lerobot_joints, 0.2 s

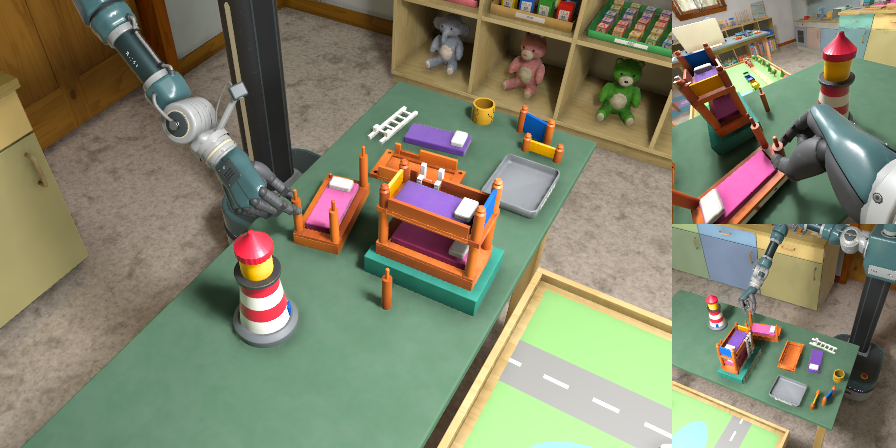R joints 53 101 -91 96 64 7 86, 456 -521 94, 53 50 -69, 71 -71 3, 5, tips 16 32 124, 16 60 126, 6 45 63, -10 43 56, -22 42 51. Torso joints 627. Base. Camera 999 -1113 832, -43 56 -70, 81 58 -3
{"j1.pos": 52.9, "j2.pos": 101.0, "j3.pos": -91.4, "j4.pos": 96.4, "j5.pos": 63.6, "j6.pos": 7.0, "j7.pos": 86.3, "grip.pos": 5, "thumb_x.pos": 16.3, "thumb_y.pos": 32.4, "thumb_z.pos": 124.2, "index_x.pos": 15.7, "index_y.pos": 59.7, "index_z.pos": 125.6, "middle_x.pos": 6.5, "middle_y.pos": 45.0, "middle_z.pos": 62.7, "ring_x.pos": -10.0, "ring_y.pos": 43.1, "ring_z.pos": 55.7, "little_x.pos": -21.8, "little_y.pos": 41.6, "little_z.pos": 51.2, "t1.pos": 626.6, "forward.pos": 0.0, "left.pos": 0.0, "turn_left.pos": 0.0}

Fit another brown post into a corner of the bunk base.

{"j1.pos": 53.5, "j2.pos": 101.1, "j3.pos": -91.3, "j4.pos": 96.7, "j5.pos": 63.6, "j6.pos": 6.0, "j7.pos": 85.7, "grip.pos": 7, "thumb_x.pos": 16.3, "thumb_y.pos": 30.4, "thumb_z.pos": 124.2, "index_x.pos": 15.7, "index_y.pos": 59.8, "index_z.pos": 125.2, "middle_x.pos": 6.4, "middle_y.pos": 45.0, "middle_z.pos": 62.6, "ring_x.pos": -10.1, "ring_y.pos": 43.4, "ring_z.pos": 55.5, "little_x.pos": -21.4, "little_y.pos": 41.6, "little_z.pos": 51.2, "t1.pos": 626.6, "forward.pos": -0.1, "left.pos": -0.1, "turn_left.pos": 0.0}
